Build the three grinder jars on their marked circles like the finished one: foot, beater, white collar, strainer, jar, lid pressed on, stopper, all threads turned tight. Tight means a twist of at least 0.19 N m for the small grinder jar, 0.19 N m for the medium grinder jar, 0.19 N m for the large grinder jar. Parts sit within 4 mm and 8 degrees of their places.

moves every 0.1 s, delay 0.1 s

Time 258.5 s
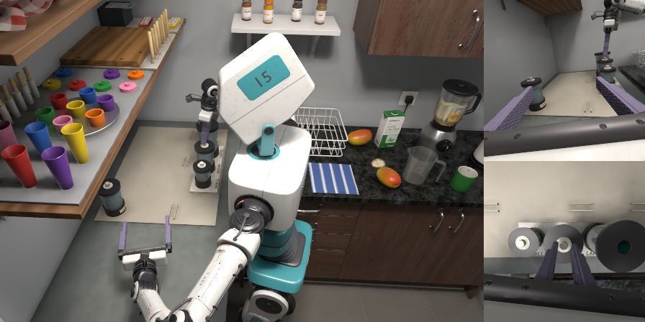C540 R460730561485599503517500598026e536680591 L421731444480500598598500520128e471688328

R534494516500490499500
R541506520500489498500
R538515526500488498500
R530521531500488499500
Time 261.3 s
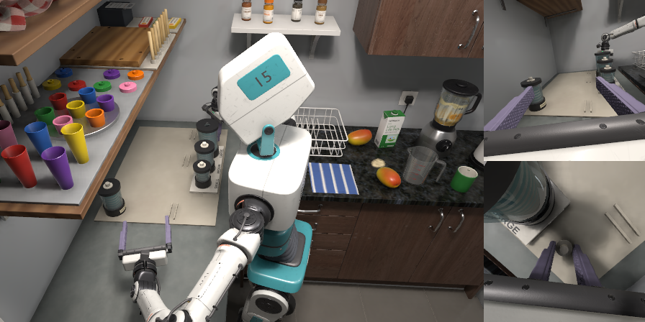C540 R465772620489599492440499580036e537688591 L421731444480500598598500520128e471687328

hold
hold
hold
R500500500500500500495
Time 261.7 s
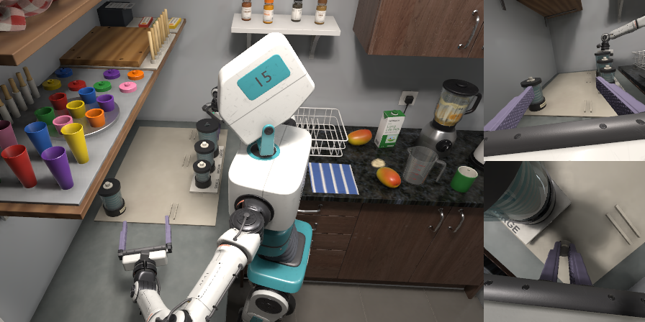C540 R465772620489599492439499579016e537688591 L421731444480500598598500520128e471687328

hold
hold
R499487500
R498473500
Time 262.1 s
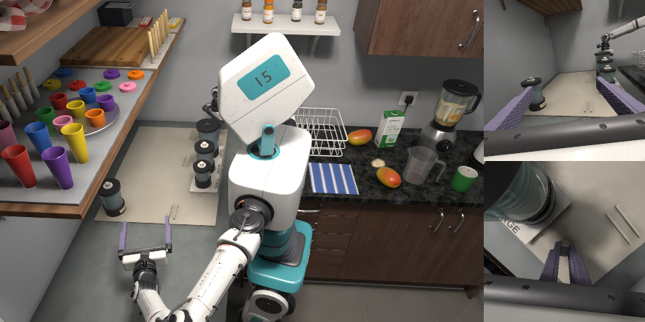C540 R465771620489599492439499579016e537688591 L421731444480500598598500520128e471687328

R494462499
R487457497
R478457496
R473460495
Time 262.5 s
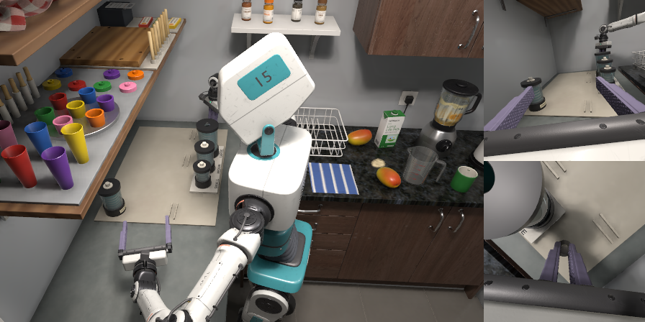C540 R461754619488599492439499579016e537685591 L421731444480500598598500520128e471687328

R469463493
R467465492e467486494
R469465488e468482493
R475463482e478483493
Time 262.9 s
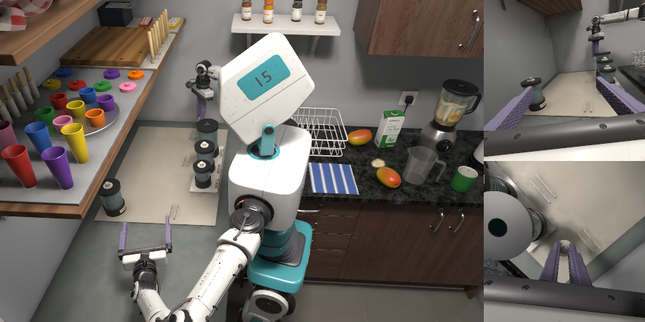C540 R447737616489599492439500579016e523680589 L421731444480500598598500520128e471687328

R486463475501499500500e493486496
R498465469e505490500
R511470466
R523477467
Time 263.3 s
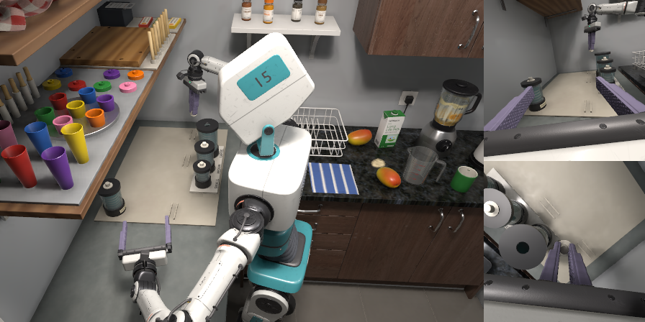C540 R443721604489599494438498579016e519673587 L421731444480500598598500520128e471688328

R532488471
R536499476
R528509483
R518515490
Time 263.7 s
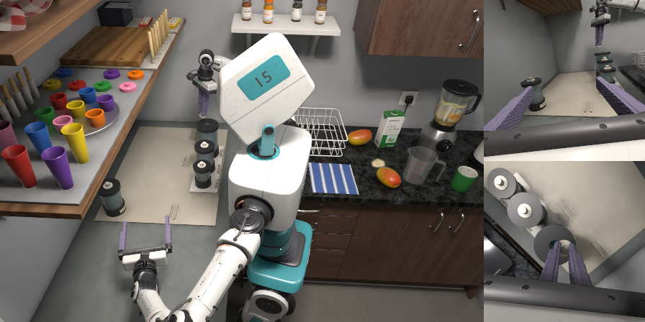C540 R456717592488599494438498579016e533675590 L421731444480500598598500520128e471688328

R508515495
R502510498499501500500
hold
hold
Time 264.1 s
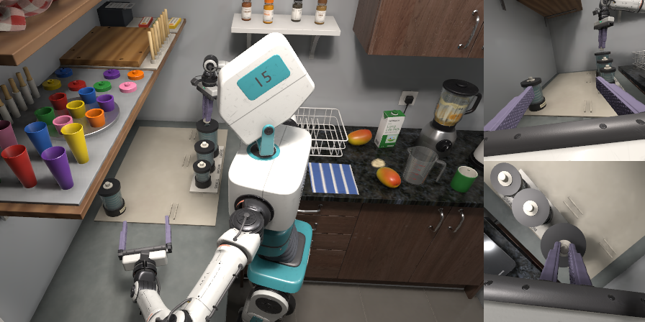C540 R459722590489599493439499579016e539677591 L421731444480500598598500520128e471688328

hold
R501504500
R501508500
R500509500
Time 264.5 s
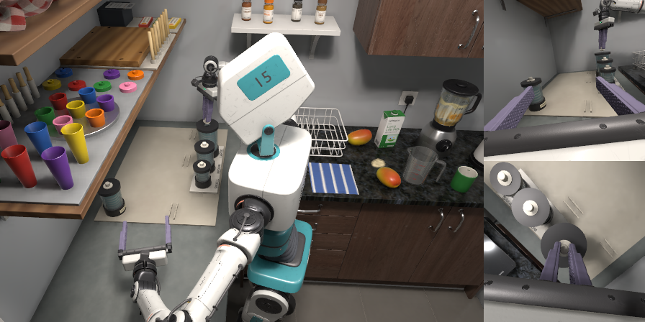C540 R460724590489599493439499579016e539678591 L421731444480500598598500520128e471688328

R500508500
R500509500
R500510501
R500510501
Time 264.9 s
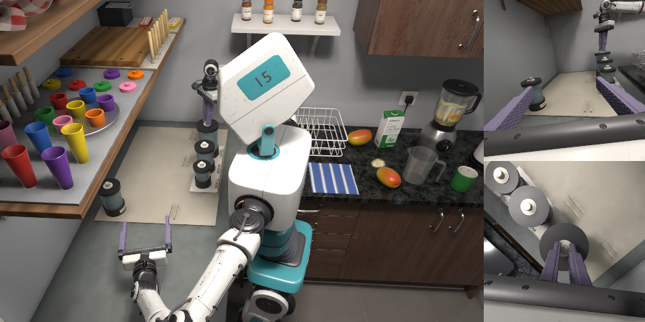C540 R460727590489599493439499579016e540679591 L421731444480500598598500520128e471688328

R501511500
R501515501
R501517501
R501518501
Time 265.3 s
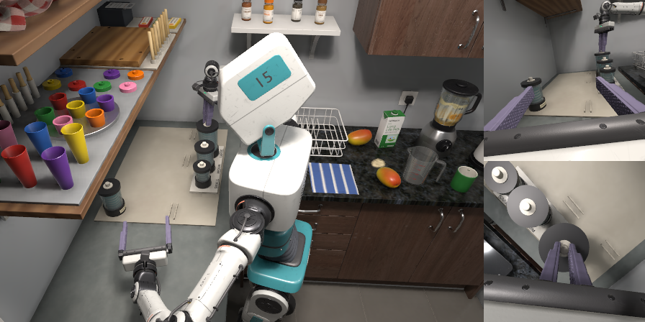C540 R460728590487599493439498579017e541679591 L421731443480500598598500520128e471687328

hold
hold
R501509501500500499510
R501502501500499499509
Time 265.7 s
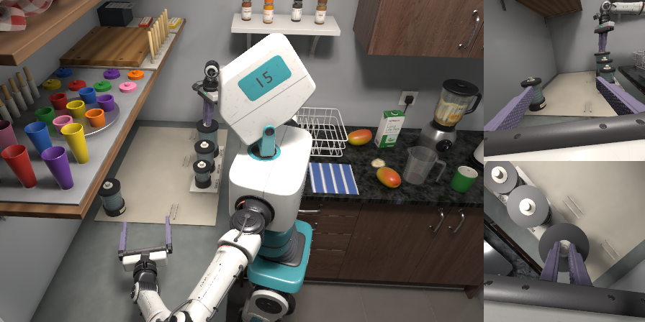C540 R460728590488599493439498579017e541679591 L421731443480500598598500520128e471687328

R501501500
R500500500500500500500
hold
R500501500
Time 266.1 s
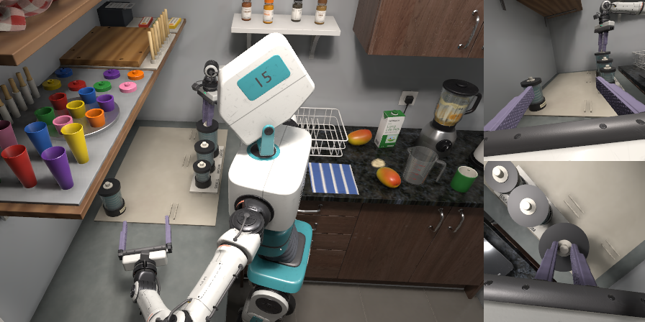C540 R460728590488599493439499579026e540679591 L421731444480500598598500520128e471688328

hold
hold
R500488500
R500473500500500500540
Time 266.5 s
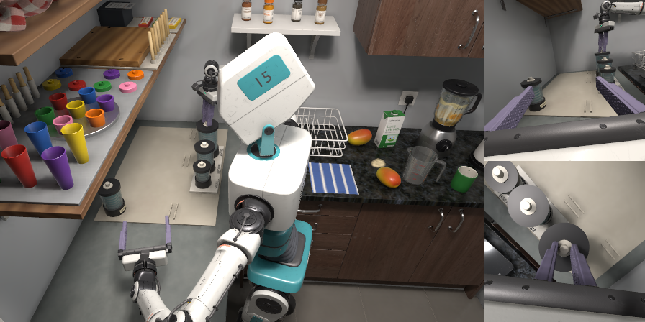C540 R460728590489599493439499579026e540679591 L421731444480500598598500520128e471688328

R500462500500500500540
R500459500500500500540e490484498
R500464500500500500540e490485498
R500473500500500500540
